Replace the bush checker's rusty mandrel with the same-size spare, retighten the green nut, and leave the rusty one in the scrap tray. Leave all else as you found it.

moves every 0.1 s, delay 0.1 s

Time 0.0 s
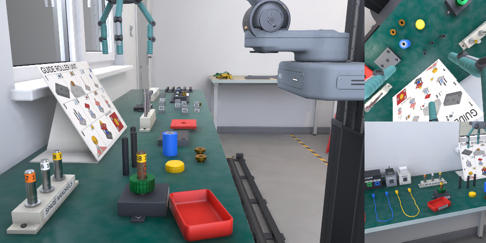C513 R463502472500600499499499400128e521418474

hold
B500505505
B500517517
B501533533
B502547546
B503553552
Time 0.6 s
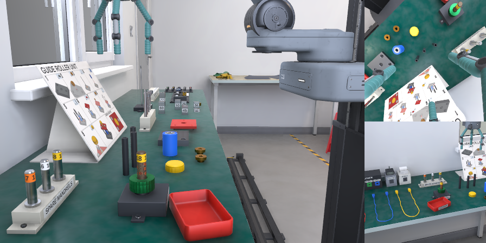C513 R463502453500600498506498400128e521418463

B505551551
B506543543
B505529530
B502513514
hold
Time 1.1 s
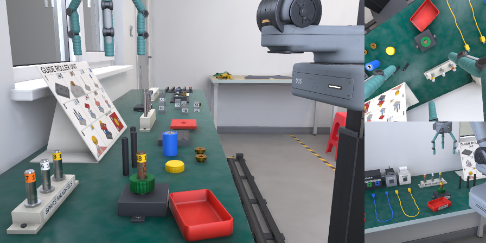C513 R467502406500600500521500402128e522418423

hold
hold
hold
hold
hold
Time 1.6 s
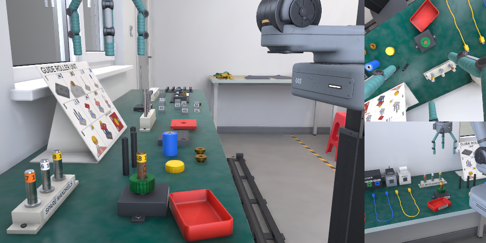C513 R467502408500600499521499402128e523418423

hold
hold
hold
R508501497500522500460
R516502495500544500460
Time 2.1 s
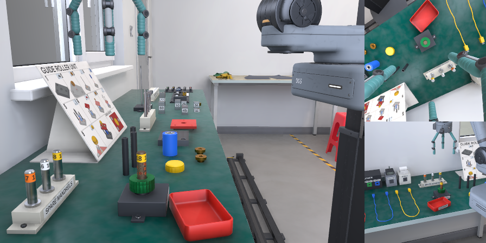C513 R467502408500600499517499401128e523418423

R523507492500552500460
R526513491500552500460
R524521492501552500460
R519528494501552500467
R513533496500553500500
